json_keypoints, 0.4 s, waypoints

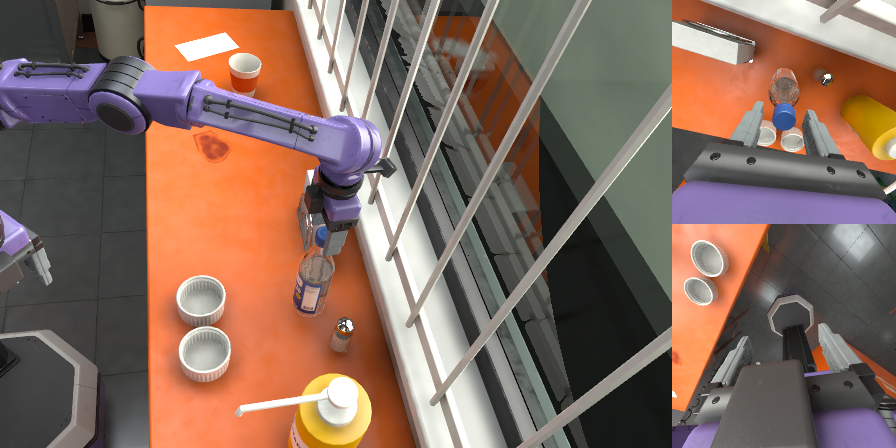R 424 12 1226, 0 0 -100, 0 -100 0, 94. L 646 429 1134, 0 0 -100, 78 -63 0, 56. Camera 882 -130 1896, -24 59 -77, 83 54 16
{"right": {"points": [424.5, 12.0, 1345.9, 424.4, 69.0, 1225.8, 424.4, -45.0, 1225.9]}, "left": {"points": [646.6, 428.8, 1253.5, 675.7, 405.0, 1133.4, 616.8, 452.5, 1133.6]}}

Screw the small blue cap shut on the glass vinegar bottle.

{"right": {"points": [422.9, 11.2, 1345.3, 422.9, 68.2, 1225.3, 422.9, -45.8, 1225.3]}, "left": {"points": [641.7, 425.6, 1278.5, 686.0, 390.8, 1158.5, 598.0, 461.3, 1158.5]}}
